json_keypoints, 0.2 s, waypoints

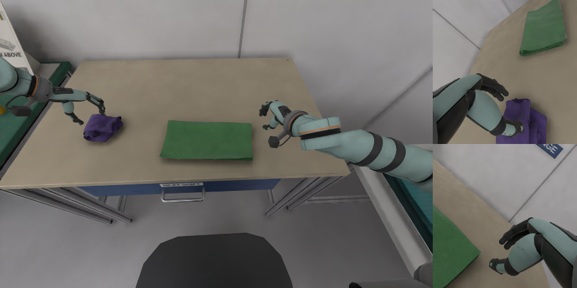R 492 -174 222, 36 20 -91, 92 8 38, 29, tips 13 19 104, 17 60 105, 3 60 105. L 522 361 230, -6 -1 -100, -64 77 3, 50, tips 13 -8 104, 18 -71 105, 4 -70 105. Base. Head -3 49. Camera 138 -3 629, 55 -3 -83, -5 -100 1
{"right": {"points": [449.4, -198.2, 331.8, 469.7, -175.7, 213.2, 514.5, -172.0, 231.5], "thumb": [12.8, 18.6, 104.4], "index": [17.4, 59.8, 104.9], "middle": [3.5, 59.7, 104.7]}, "left": {"points": [529.0, 361.8, 349.9, 499.9, 388.1, 231.2, 544.6, 334.1, 228.9], "thumb": [12.7, -7.8, 104.2], "index": [17.9, -70.7, 105.3], "middle": [3.6, -70.4, 105.1]}, "base": [0.0, 0.0, 0.000], "head": [-0.051, 0.849]}

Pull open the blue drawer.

{"right": {"points": [449.8, -198.5, 331.4, 470.1, -176.1, 212.8, 514.9, -172.3, 231.1], "thumb": [12.8, 18.7, 104.4], "index": [17.4, 60.6, 105.0], "middle": [3.5, 60.3, 104.8]}, "left": {"points": [528.2, 391.6, 342.1, 510.0, 411.9, 220.0, 547.5, 352.8, 224.8], "thumb": [12.8, -8.3, 104.2], "index": [17.9, -70.2, 105.3], "middle": [3.6, -70.1, 105.1]}, "base": [0.0, -0.1, 0.000], "head": [-0.052, 0.852]}
